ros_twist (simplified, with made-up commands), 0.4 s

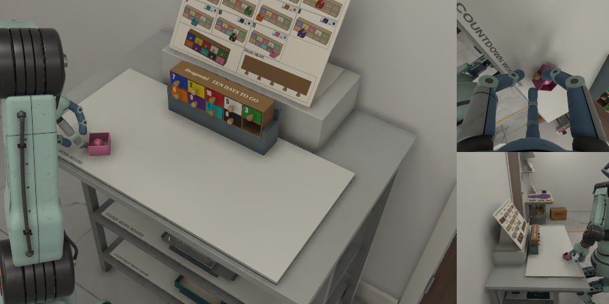R 273 257 850, 29 -28 -91, 64 -65 41, 33, tips 0 -25 147, 21 12 147, -21 12 147. Base. Camera -250 -589 1732, 57 43 -70, 63 -78 3

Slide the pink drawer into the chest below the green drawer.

twist: {linear: {x: 0.016, y: -0.016, z: -0.041}, angular: {x: 0.00, y: 0.00, z: 0.00}}
gripper: {position: 0.019}
thumb: {thumb_x: 0.000, thumb_y: 0.018, thumb_z: 0.000}
index: {index_x: -0.018, index_y: -0.010, index_z: 0.000}
middle: {middle_x: 0.017, middle_y: -0.011, middle_z: 0.000}
cmd_vel: {linear: {x: 0.000, y: 0.000}, angular: {z: 0.000}}
